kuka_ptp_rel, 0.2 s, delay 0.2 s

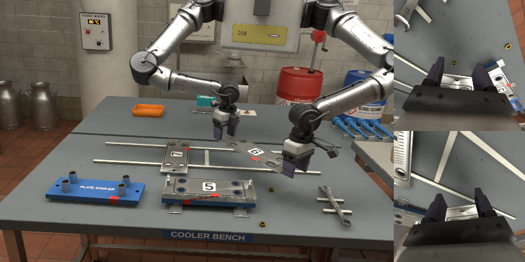R joints 51 29 -103 122 45 -84 48, 262 -76 124, -2 -2 -100, -79 62 0, 60. L joints 65 37 -103 97 64 -67 -60, 465 180 126, 2 1 -100, 79 -62 0, 59. Torso joints 572. Base. Camera 1378 58 606, -90 -20 -39, -24 97 5

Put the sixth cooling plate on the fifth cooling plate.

R: PTP_REL {A1 3.83, A2 1.57, A3 -0.20, A4 -4.99, A5 4.61, A6 4.33, A7 -13.11}
R: GRIP(59.1)
L: PTP_REL {A1 -0.28, A2 -0.93, A3 1.33, A4 -2.32, A5 0.75, A6 -0.47, A7 4.98}
L: GRIP(59.1)
